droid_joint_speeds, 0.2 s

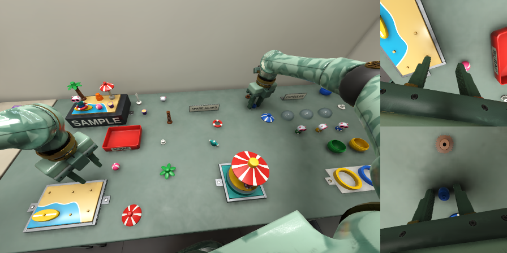R joints 94 53 -103 55 122 -85 25, 578 -497 13, 1 1 -100, 0 -100 -1, 36. L joints 112 44 -115 116 114 -84 137, 452 192 69, -1 0 -100, 67 -74 -1, 47. Torso joints 246. Base. Head -20 50. Camera 179 -27 495, 60 -22 -77, -34 -94 0

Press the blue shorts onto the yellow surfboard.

[0.00, 0.00, 0.00, 0.00, 0.00, 0.00, 0.00, 0.67, -0.16, -0.53, 0.15, -0.43, 0.07, -0.01, -0.44, 0.57, 0.000, 0.000, 0.000, 0.00, 0.00, 0.00]
